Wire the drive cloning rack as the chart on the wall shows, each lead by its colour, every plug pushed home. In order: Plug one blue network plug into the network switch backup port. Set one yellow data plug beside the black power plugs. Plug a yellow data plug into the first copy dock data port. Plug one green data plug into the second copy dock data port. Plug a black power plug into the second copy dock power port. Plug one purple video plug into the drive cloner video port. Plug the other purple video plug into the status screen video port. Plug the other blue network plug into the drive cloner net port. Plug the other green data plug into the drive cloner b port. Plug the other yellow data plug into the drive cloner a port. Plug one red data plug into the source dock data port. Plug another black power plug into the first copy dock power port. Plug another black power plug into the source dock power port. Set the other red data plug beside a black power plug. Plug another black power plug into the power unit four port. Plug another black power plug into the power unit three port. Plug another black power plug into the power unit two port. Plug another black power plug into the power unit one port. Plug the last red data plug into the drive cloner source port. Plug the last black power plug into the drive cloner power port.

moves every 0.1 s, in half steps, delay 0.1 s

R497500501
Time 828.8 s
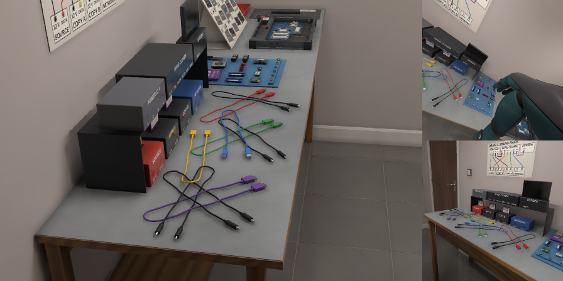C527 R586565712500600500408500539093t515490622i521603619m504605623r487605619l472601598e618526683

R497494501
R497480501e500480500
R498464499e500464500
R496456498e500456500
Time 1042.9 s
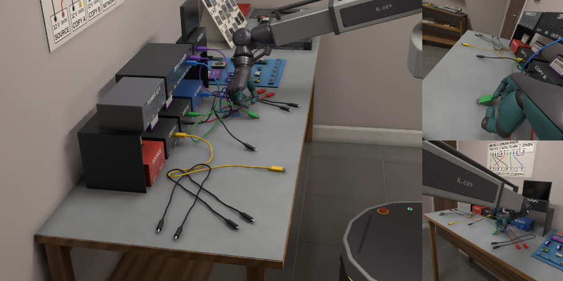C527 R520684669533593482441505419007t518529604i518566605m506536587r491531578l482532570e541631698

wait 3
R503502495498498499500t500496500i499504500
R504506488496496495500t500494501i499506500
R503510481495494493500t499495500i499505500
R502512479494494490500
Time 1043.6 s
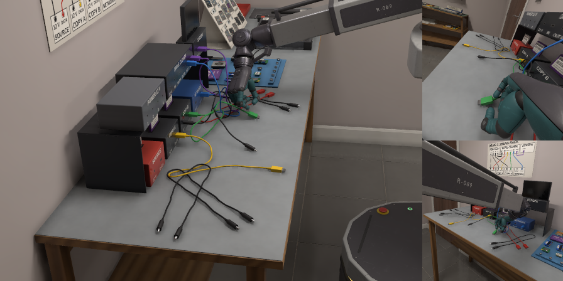C527 R521685668534592481442505419011t517526604i517569605m506536587r491531578l482532570e540631697

R503520481495496493500
R503526486496496495500
R501526494497498496500
R500522500
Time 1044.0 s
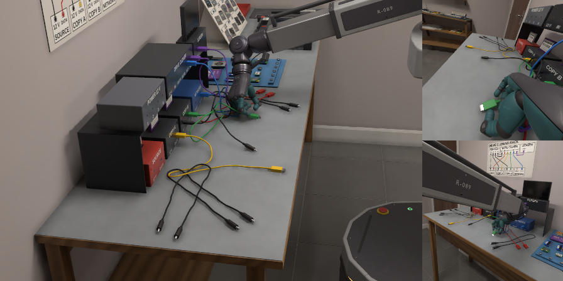C527 R522689663540589479445505416015t517524604i517572605m506536587r491531578l482532570e538636695

R501514503
hold
hold
hold
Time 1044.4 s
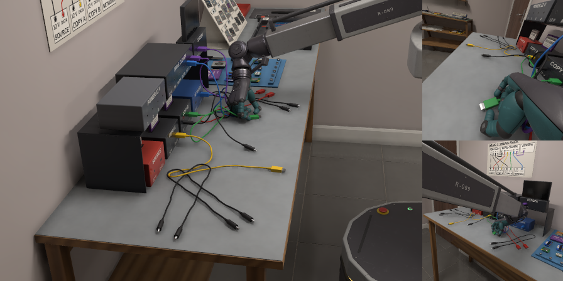C527 R522692663541589479446505416015t517524604i517572605m506536587r491531578l482532570e537639695

hold
R501502503501496503500
R502502501501492503500
R504504500503490504500
R504504500503488504500
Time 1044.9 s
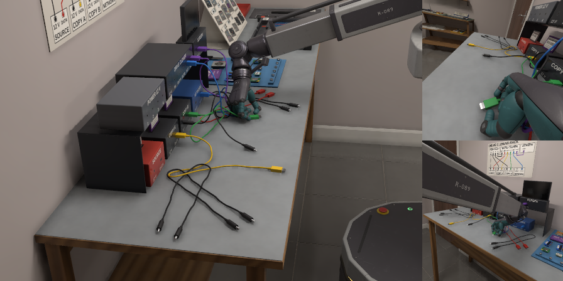C527 R522692663540590480448504415015t517524604i517572605m506536587r491531578l482532570e537639694

R504506500503490504500i500501501
R504506500503492504500
hold
hold
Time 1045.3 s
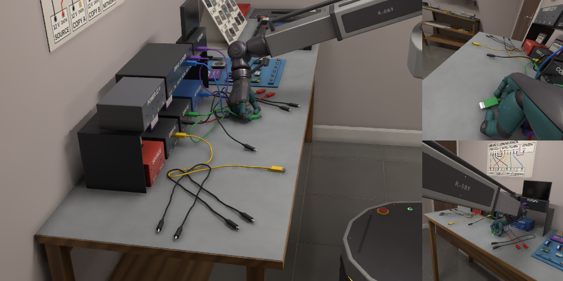C527 R522692663538591484453504412014t517524604i517571604m506536587r491531578l482532570e536638693

R503504499501498498500i499502502
Ri499502503
Rt501502500i500501502
Rt501505500i500497501
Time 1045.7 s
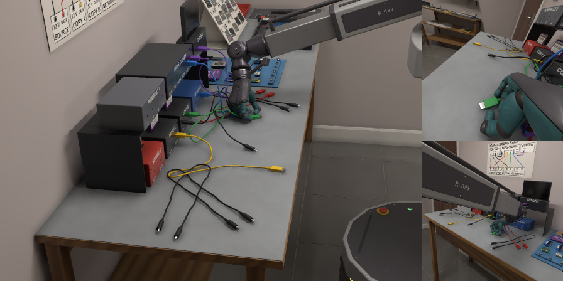C527 R522692663538591484454504411014t517524604i517571604m506536587r491531578l482532570e536638693

Ri500496501
Rt500504500
Rt500501500i500499501
Rt500505498i501494498m500500498r500500498l500500499
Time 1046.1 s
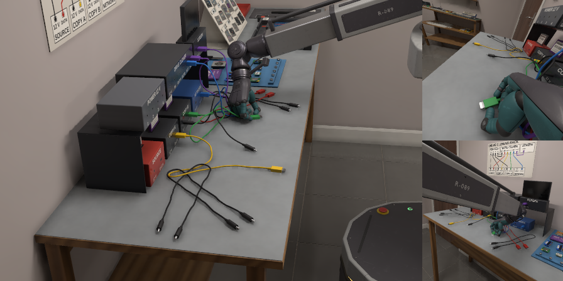C527 R522692662538591484454504411009t517528604i517569605m506536587r491531578l482532570e536638693

Rt502513494i503486493m500498496r500499496l501499497
Rt502519491i504480489m500498496l502499496
Rm500498496r500499496l502500496
R501500503t502512495i502488495m500498496r500499496l502500496
